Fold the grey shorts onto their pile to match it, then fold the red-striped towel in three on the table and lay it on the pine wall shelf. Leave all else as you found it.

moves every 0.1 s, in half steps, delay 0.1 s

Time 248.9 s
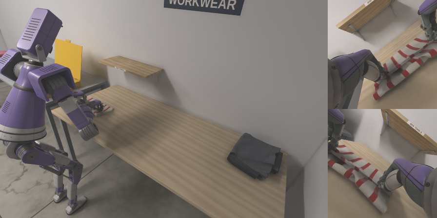C532 R380700553518592536541460582000t514540625i521548625m505548624r487547622e401672451 L340700581527592529438540433000t513459625i521449626m505450625r488453622e242643571

R503494501487500506500t503519491i499495497m499502499r499508501 L501496502489500509500t504481491i499508496m499499499r499491502
R503492503484500509500t501492499i500516502m499518501r498523502 L502494504486500513500t502509500i500487501m499486501r498476503
R502494504484500509500t501474500i500530501m499528501r499530500 L500496504487500515500t502523500i500472500m499469501r499466501
R502496504484500509500t501467501i499528500m500524501r501527499 L502494504488500512500t502530500i500474499m500472500r500476499
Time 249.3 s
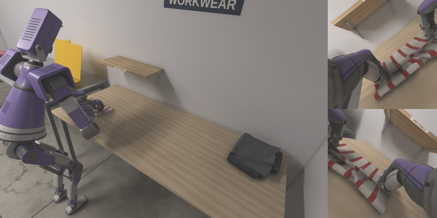C532 R381699553515595529543467584000t514541623i522552626m504554624r486556623e402672454 L340699581521595523436532430000t514458624i521446626m504446625r487444624e243641573

R502496504482500510500t500476500i499517499m500515500r502514498 L503494503488500512500t500525500i500483499m500482500r502489498
R502496504482500508500t500491500i499509499m500509500r502507499 L503496503486500513500t499512499i500491499m500493499r501495498e517484519
R502496504484500507500 L503498503486500513500m500498500
R502498504484500509500i500503500 L503500503486500513500t500501500
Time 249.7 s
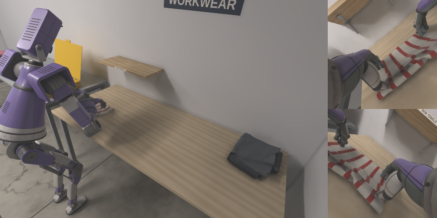C532 R381698553509598517545481587053t515511624i521579626m504579625r487581622e403672459 L340699581512598514433519428054t515488624i521421625m504419625r488420622e246638576

R504498505484500509500 L502498505486500513500
R504500505484500507500e511494530 L503498507486500513500
R504500505484500507500 L502500505488500512500
R505502507482500510500 L504502505488500512500
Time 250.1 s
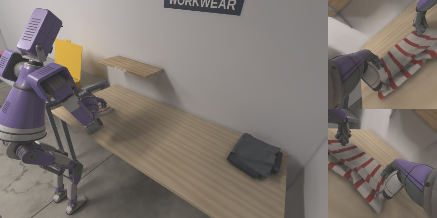C532 R381698553503600506545494589056t515511625i521582625m504582625r488583622e404672465 L340698582503600504432505427057t515489624i521418625m504418625r487417622e249636579

R505500507482500510500 L505500507486500513500
R506502508484500509500 L506502508486500513500
R505502507485500506500 L506502508488500512500
R504500505491500504500
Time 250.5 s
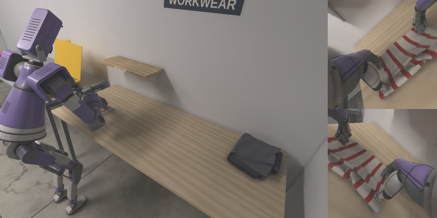C532 R382699554496600493545508589056t515511625i521582625m504582625r488583622e405671471 L341699583494600494432492427057t515489624i521418625m504418625r487417622e253635582

R501500502
hold
hold
R499504498 L499504498498500501500
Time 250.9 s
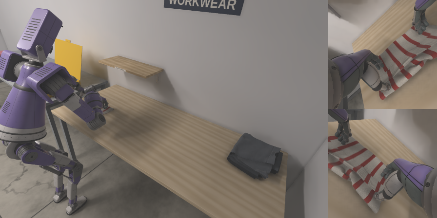C532 R382699555494599489545512588056t515511625i521582625m504582625r488583622e405670473 L341699583491599491433488427057t515489624i521418625m504418625r487417622e255634582

R498506496 L497506497
R495506493 L495506493
R493506490 L494506492
R490504487498500501500 L490504487
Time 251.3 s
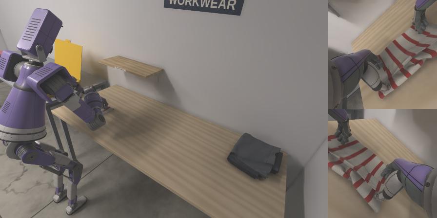C532 R382700554495599489545512588056t515511625i521582625m504582625r488583622e405671472 L341700582491599491433487427057t515489624i521418625m504418625r487417622e255635582

R488502483 L488500483
R485500480 L487498480e493494499
R486500478498500501500 L486500478498500501500
R486500478 L484500479
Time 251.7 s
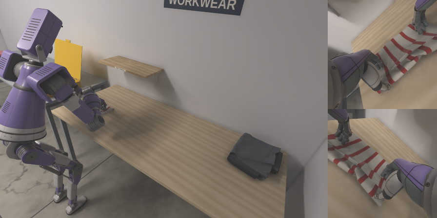C532 R379700551494599489545513588056t515511625i521582625m504582625r488583622e404671470 L338700579491599491433487427057t515489624i521418625m504418625r487417622e253635581

R484498479 L484500479
R484498479 L484498479499500503500
R484500479498500501500 L486500478
R487498480 L487498480
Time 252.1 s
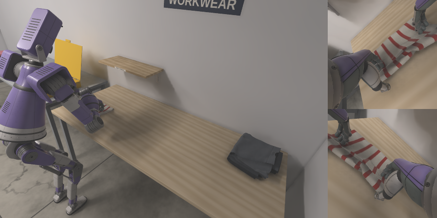C532 R376700546494599488545514588056t515511625i521582625m504582625r488583622e403672467 L335700574490599490433486427057t515489624i521418625m504418625r487417622e251634581

R487496480498500501500 L487496480498500501500
R487496480 L486494482
R485494480498500501500 L487494480
R485492480498500501500 L487494480
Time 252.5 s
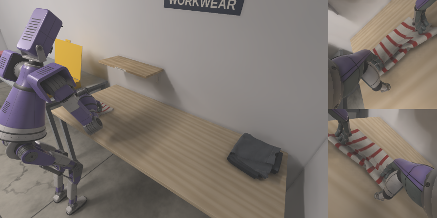C532 R373699542493599487545515588056t515511625i521582625m504582625r488583622e402673465 L332699570489599489433485427057t515489624i521418625m504418625r487417622e249634580

R487492481 L487492480499500503500
R488494483 L488492483
R490494487 L490492487
R492494491 L492496491
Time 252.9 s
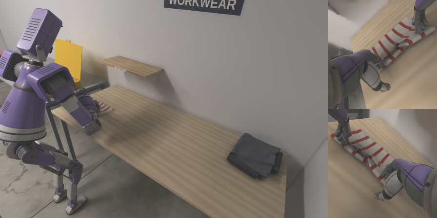C532 R371698538493599486545515588056t515511625i521582625m504582625r488583622e401673464 L329698566488599489433484427057t515489624i521418625m504418625r487417622e247634579

R495496493 L495496493
R498498496
hold
R500500500
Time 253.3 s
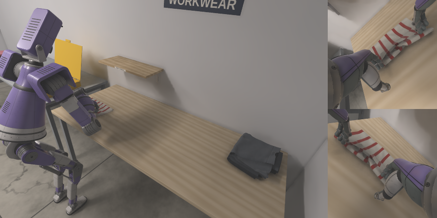C532 R369697536493599486545516588056t515511625i521582626m504582625r488583622e401674463 L328697565488599489433484427057t515489624i521418625m504418625r487417622e246634578

hold
R500500500t500503500i500497500m500497500r500497500 Lt500496500i500503500m500503500r500503500
R504498505t500509500i500492500m500492500r500492500e509494505 L504498505501500497500t500491500i500509500m500508500r500508500
R510496509502500499500t500512500i500488500m500488500r500488500 L507496510t500487500i500512500m500512500r500512500
R515496515504500498500t500511500i500488500m500488500r500488500 L512496517503500497500t500489500i500512500m500512500r500512500
R520494520505500498500t500511500m500490500r500489500 L515494524505500496500t500490500i500510500m500511500r500511500
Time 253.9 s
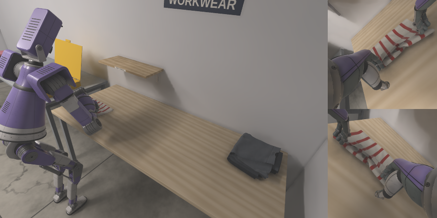C532 R370696537493599487545515588041t515519625i521575626m504575625r488576622e402673464 L329696566489599489433485427041t515481624i521425625m504425625r487424622e246634579

R525494526507500497500t501508498i500495499m500498499 L520494531507500495500t500498500i500505500m500505500r500505500
R529496531509500496500t500501500i500497500m500498500r500498500 L522496534507500495500t500497500i500504500m500503500r500503500e508492509
R529498535509500496500t500502499i500498500m500499500r500499500 L525498537506500493500t500501500i500501500r500501500
R528500538508500494500t501512497i500493498m500495499 L528500538506500493500t500494498i500503499m500502499
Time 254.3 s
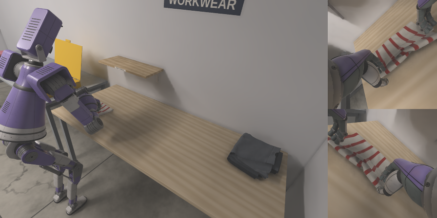C532 R375695542495600491545510589023t516529624i521566625m504567625r488565622e404672465 L333695572493599493433490427025t515474624i521435625m504434625r487434622e248633580

R528500538507500495500t500501500i500499500m500498500 L528502540507500495500t500498500i500501500m500501500
R526502539507500497500t500504499i500497499 L526504539507500495500t500497500i500502500m500501500
R525504537507500497500t500507498i500495499m500497499 L525504537507500495500t501493498i500504499m500502499
R524506535507500497500t499497501i500501501m500501500 L524504535507500495500t500500501i500499500m500499500
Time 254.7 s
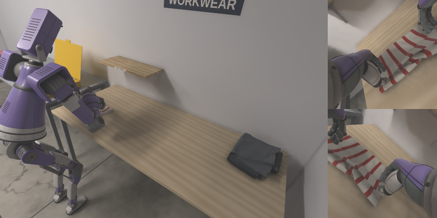C532 R381696551498600496545504589016t516533623i521563625m504564625r488565622e406671468 L339696580496600497432496427020t515471624i521437625m504436625r487435622e250633581

R521508528505500498500m500501500 L519508529505500496500m500499501
R516512521504500498500m500502501 L514514522503500497500t499504501m500499501
R511514515504500498500i500502500 L511516515
R507514510 L508512508501500497500
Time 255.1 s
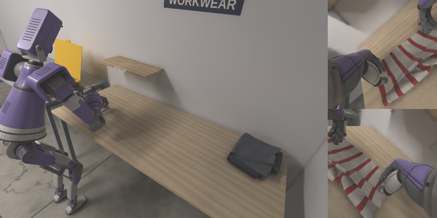C532 R386698557501600500545500589019t515530624i521563626m504564625r488565622e406670469 L343698587499600501432500427020t515471624i521436625m504435626r487435622e253635581

L503508503
hold
hold
hold
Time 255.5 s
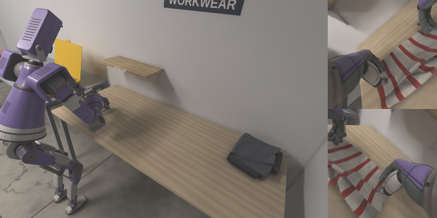C532 R386699558501600501545499589020t514530624i521564625m504565625r488565622e406670469 L344699588500600501432501427020t515471624i521436625m504436625r487435622e253636581

R499504498 L500502500
R499508498 L500508500
R498512496 L500512500
R498512496 L500514500
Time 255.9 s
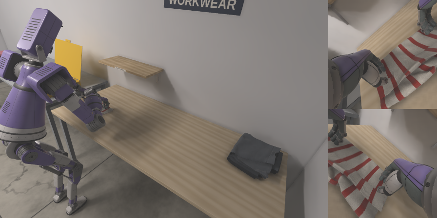C532 R386700558501600501545499589020t514530624i521564625m504565625r488565622e406671469 L344701588500600501432501427020t515471624i521436625m504436625r487435622e253636581

R498512495 L500512500
R496512495 L500514500
R497510497 L500510500
L500508500
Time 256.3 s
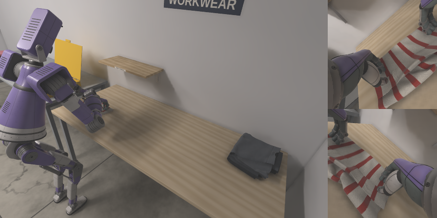C532 R386703557501600501545499589020t514530624i521564625m504565625r488565622e405671467 L344703588500600501432501427020t515471624i521436625m504436625r487435622e254637580

R500504500
L500504500
R500504500 Lt500500501
R501504502t501499500
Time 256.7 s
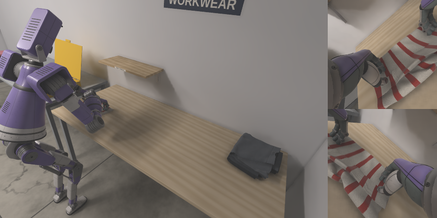C532 R385703557501600501545499589020t514530624i521564625m504565625r488565622e405671467 L344703588500600501432501427020t515471624i521436625m504436625r487435622e254638580

hold
R500504500 L500502500
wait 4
Rt501492501i500506500m500506500r500506500 L498504501t501506500i500495500m500495500r500495500
R498502496t502484500i500512500m500512500r500510500 L497504497t501513499i500489500m500489500r500490500
R498502495t502476500i500516500m500514500r500512500 L494504496t501521499i500485500m500486500r500489500
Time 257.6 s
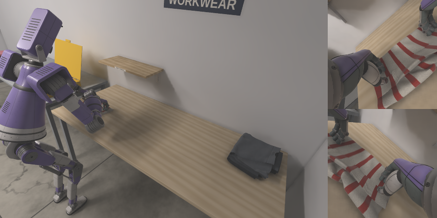C532 R385704557501600501545499589021t515529624i521565625m504565625r488566622e405671467 L344703588500600501432501427021t515471625i521435625m504435625r487434622e254638580

R497504493t501471498i500518500m500516500r500516500 L493502494t500528498i500483500m500483500r500488500
R497504493t501469497i500518500m500517500r500515501 L495502493t500531497i500482500m500483500r500485501
R496504491t500469495i500518500m500519500r500518500 L495504493t500532495i500482500m500479499r500483500
R497502493t500475494i500511500m500519500r500518499 L494504496t501525495m500477498r500483499
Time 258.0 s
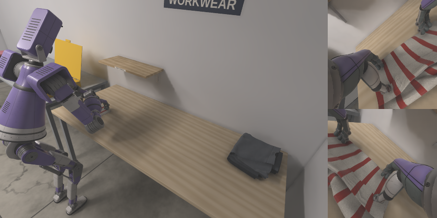C532 R385704556501600501545499589070t516500623i521587626m504584625r488584622e405671466 L343704587500600501432501427068t516498623i521415625m504416625r487418622e253638580

R498500495i500508500r499516498 L494502496t500509500i500489500m500480499r500487499
R498502495t499503502m500508499r499509499 L496502495t499492504i500493500m500486499
R498502495t499514506m500501500r500501500 L496502495t499488504
R497502493t499515506m500498500 L496502495t499489504m500499501r500501500
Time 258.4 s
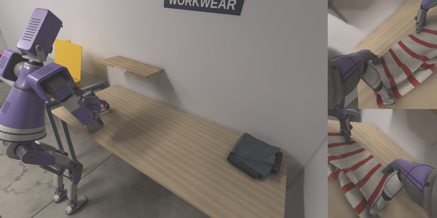C532 R384704555501600501545499589096t516477619i521601626m504602625r487603621e404672465 L342704586501600501432501427096t516517621i521398625m504392624r487400622e252638579

R497504493t499511503m500499500r500497500 L496502495t500489502i500504501m500506501r500503500
R498504495t500511503i500497501m500498501r500494500 L496502495t500486503i499509502m500509502
R498504495t500516503i500493501m500497500r500495500 L496504495t500482502i499511502m500510501
R498504495t500518504i500491502m500495501 L496504495r500501500
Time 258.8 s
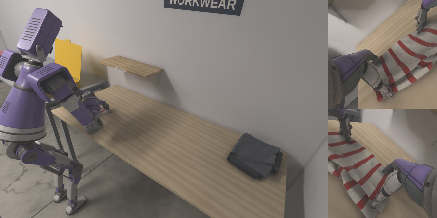C532 R384704553501600501545499589095t515491624i521601626m504602625r487600621e404672464 L341704585501600501432501427091t515503625i521400626m504394625r487402622e251638579

R498504495t500515502i500494501 L493506494t500493501i500504501
R498504495t500510501i500498500m500498500r500499500 L494506496t501500500i500501500r500502500
R499506494t501504500i500501500m500501500 L494504496t500504499i500500499r500503500
R499504494t501500499i500502499r500499500 L495504493t500506499i500499499m500501500r500502500
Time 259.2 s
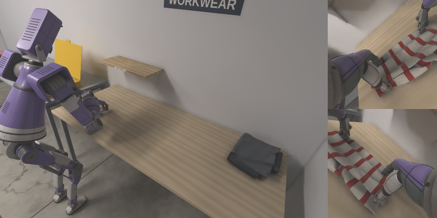C532 R383704552500600501545499589077t514503626i521593627m504597626r488596621e404672463 L340704584501600501432501427075t515492626i521405627m504400625r487404622e250638579

R498504495t501498499i500502499r500499500 L495504493t500506499m501500500
R498502495t500496499i500502499 L493504494t500504499m500501500r500501500
R497502493m500500499r500498500 L493504494t500504499m500501500
R497502493t500496499r500498500 L495504493
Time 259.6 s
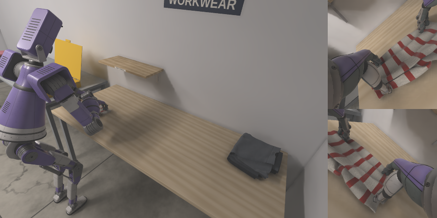C532 R382704551500600501545499589079t515503625i521595626m504599626r488595621e404672462 L339704583501600501432501427081t515498625i521404626m504399625r487405622e249638578

R497504493 L495504493r500502500
Rr500499500
R499502498m500499501r500498500 L497504497t500501500r500501500
Rm500499500
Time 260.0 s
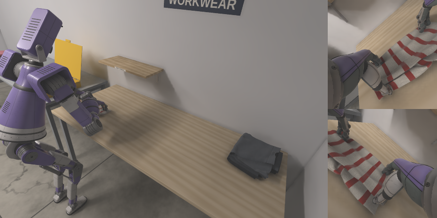C532 R382704549501600501545499589083t515500625i521596626m504599625r488593621e404672461 L338704582501600501432502427084t515500625i521404626m504399625r487407621e249638578

hold
Rt500499500
Lt500501500
hold
R500496500 L500498500i501500500
R499486498 L499488498
R500476500 L500478500
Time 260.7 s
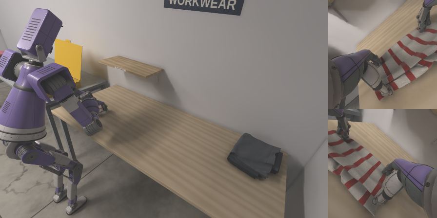C532 R382703549501600501545499589084t515499625i521596626m504598625r488592621e404672461 L338703581501600501432501427085t515502625i521404626m504400625r487407621e249638578

R498472501 L500472500t500505500i500496500r500492500
R499478503t500495500i500504499m500503500r500509500 L500478500m500499500
hold
hold
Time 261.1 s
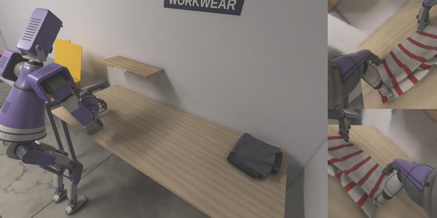C532 R382699549501600501545499589088t515496625i521598626m504599625r488597622e404672462 L338699581500600501432501427092t515506625i521400626m504400625r487400622e248636578

Ri500501500
hold
R503498501t500505500i500493500m500494500r500494500 L501498502t500496500i500504500m500506500r500506500
R504496505t500511500i500487500m500488500r500488500 L503496503t500490500i500510500m500511500r500511500
R506494508t500511500i500488500m500487500r500487500 L507494506t500490499i500510499m500512500r500512500
R506492513t500510499i500488500m500488500r500488500 L508490509t500491499i500509499m500512500r500512500
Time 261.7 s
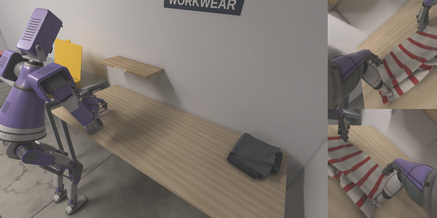C532 R382698550501600501545499589080t515499625i521593625m504595625r488595621e405672463 L338698582500600501432501427082t515502625i521405626m504405625r487405622e248636579

R510488518t500510499i500489500m500488500r500488500 L510490513t500490500i500510500m500512500r500512500
R511488521t500510500i500495500m500495500r500495500 L514490516t500497500i500502500m500502500r500505500
R512492523t500505500i500496500m500495500r500495500 L516492517500502500500t500490500i500505500m500501500r500504500
R513496525502500499500t500504500 L518496516t500499500i500502500m500502500r500502500
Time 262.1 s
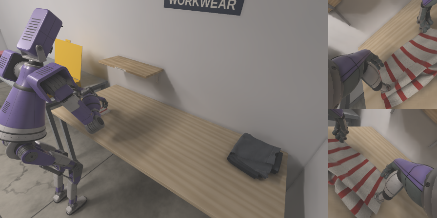C532 R384696553501600501545499589053t515512624i521580625m504580625r488580621e405671466 L341696584500600501432501427059t515491624i521416626m504418625r487419622e250635580

R513500525i500497500m500499500 L517500519t500496500i500505500m500505500r500503500
R513504525t501509499i500494499m500497499 L517504519i500501500m500501500
R512508523t500501500i500499500m500499500 L517508519t501486498i500507499m500503499
R512512523i500501500 L519512518t500499500i500502500m500502500
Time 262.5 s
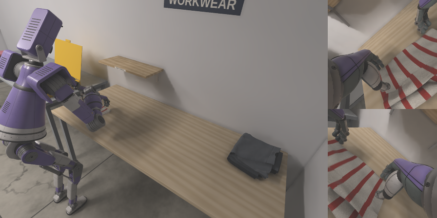C532 R387696558501600502545498589046t515517624i521576625m504578625r488578621e405671470 L344696588500600501432501427052t515487624i521419626m504420625r487421622e253635581

R511514521 L517514519t500496500i500504500m500503500e518502505
R510514518 L514514516t499504501i500499501m500501501e516500506
R506512515i500501500 L512512512
R505512511 L508512508i500499500
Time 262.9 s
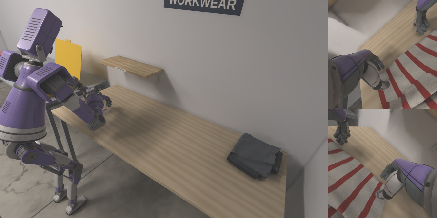C532 R389699563501600502545498589046t515516624i521577625m504578625r488578621e405671472 L348699592500600501431501427044t515482624i521423625m504423625r487421622e256636582

L505508507
R501504502
hold
hold
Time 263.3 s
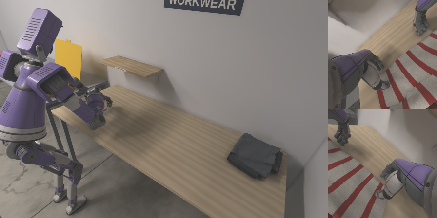C532 R390700565501600502545498589046t515516624i521578625m504578625r488578621e405671473 L349701593500600501431501427046t515484625i521422626m504423626r487421622e258637582

hold
R500504500 L500504500
R500510500 L502510499
R499514498 L504516498
R499516498 L504518498
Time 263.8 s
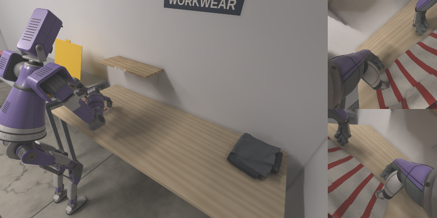C532 R390702564501600502545498589046t515516624i521578625m504578625r488578621e405671473 L349702593500600501431501427046t515484625i521422626m504423626r487421622e258637582

R499518498 L504516498
R499518498 L504516498
R500514500 L503518497t501500500
R500514500 L501514497
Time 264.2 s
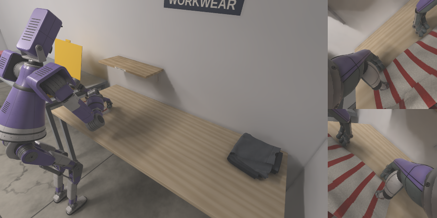C532 R389704564501600502545498589046t514517624i521578625m504578625r488578621e404671472 L350704593501600501431501427048t513485624i521422626m504423626r487421622e259639582

R500510500t501498501 L500510500t504499500
R500508500500500500500 L498508501
R502506499 L498506501t505499501
Lt505499501
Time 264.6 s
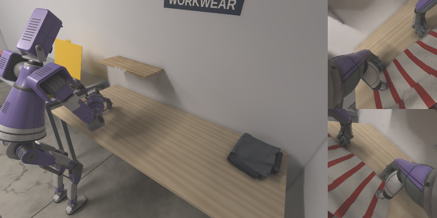C532 R389704564501600501545499589046t514517624i521578625m504578625r488578621e404672472 L350704593500600500431500427048t513485624i521422626m504423626r487421622e259639582

R500504500 Lt505499501
Rt501497501 Lt505499500
R500506500 L501506497t506499500
hold
Lt505499500
Rt502497500
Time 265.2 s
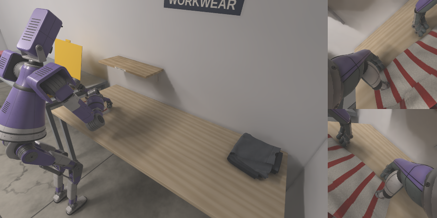C532 R390704564501600502545498589046t515516625i521578625m504578625r488578621e404672472 L350704593500600501431501427047t516484624i521422626m504423626r487421622e259639582

Lt503499500
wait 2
R499506498t500504500i500495500m500495500r500495500 L499506498t500495500i500505500m500506499r500505500
R498506496t500505500 L498506496t499495500
R496506495i500495500m500495500r500495500 L496506495i500505500m500506500r500505500
R498506495t500505500i500495500m500495500r500495500 L496506495t500496500i500505500m500505500r500505500
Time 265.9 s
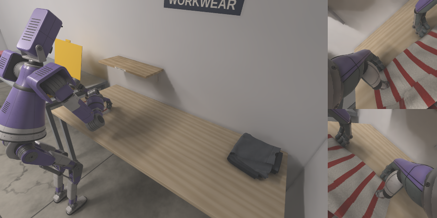C532 R389704564501600502545498589039t514519624i521573625m504573625r488573622e404672472 L350704592500600501431501427039t515481624i521427625m504428625r487426622e259639582

R498506495t501504500i500496500m500495500r500495500 L497506497t500496500i500505500m500505500r500505500
R498506495t501504500i500495500m500495500r500495500 L497506497t500496500i500506500m500505500r500505500
Rt501504500i500495500m500495500r500495500 L496506495t500496500i500506500m500505500r500505500
R498506496t501504500i500495500m500495500r500495500 L496506495t500496500i500506500m500505500r500505500
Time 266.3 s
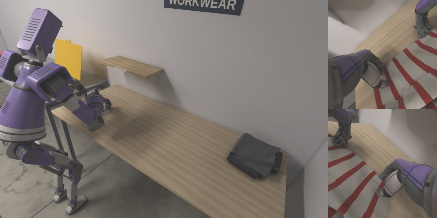C532 R389704563501600502545498589030t514523624i521568625m504568625r488568622e404672471 L349704591500600501432501427031t515478624i521433626m504433625r488431622e259639581

R496506495t501505500i500495500m500495500r500495500 L496508495t500496500i500506500m500505500r500505500
R496506495t501505500i500495500m500495500r500495500 L496508495t501496500i500506500m500505500r500505500
R498506495t501505500i500495500m500495500r500495500 L496508495t501496500i500506500m500505500r500505500
R498506495t501505500i500495500m500495500r500495500 L496508495t501496501i500506500m500505500r500505500
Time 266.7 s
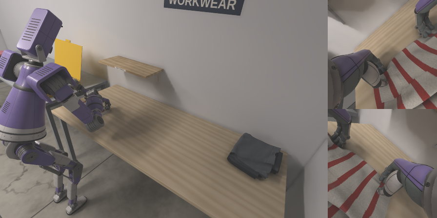C532 R388704562501600502545498589020t514527624i521562625m504561625r488562622e403672470 L349704590501600501431501427020t514474624i521440626m504439625r488438622e258639581

R498506496t501505500i500495500m500495500r500495500 L496506495t501496501i500507500m500505500r500505500
R498506496t501505500i500495500m500495500r500495500 L496508495t501495500i500507499m500505500r500505500
R498506496t502505500i500495500m500495500r500495500 L496508495t501494500i500507499m500505500r500505500
R498506496t502505500i500494500m500495500r500495500 L496508495t501493500i500507499m500506500r500505500
